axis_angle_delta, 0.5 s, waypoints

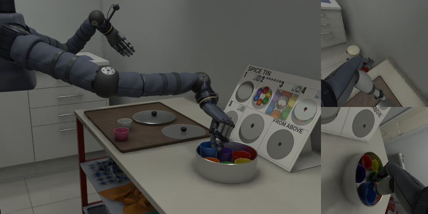R 636 -548 67, -34 -25 -91, 57 -82 1, 0, tips 15 38 124, 17 52 126, 7 44 66, -10 41 59, -22 40 53. L 589 218 289, 63 -43 -65, -31 -90 29, 96, tips 15 12 123, 21 -106 124, 4 -106 125, -13 -107 122, -28 -104 102. Base. Camera 92 -1460 501, 35 90 -28, 93 -36 0

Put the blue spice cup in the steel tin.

right position: 0.1 0.0 -2.7; rotation: -0.48 -0.87 0.12 0.1; thumb: 0.1 0.6 -0.2; index: 0.1 -0.6 -0.2; middle: 0.0 0.0 0.0; ring: 0.0 0.0 0.1; little: 0.0 0.0 0.0
left position: 0.0 0.0 0.0
base: 0.0 0.0 0.0
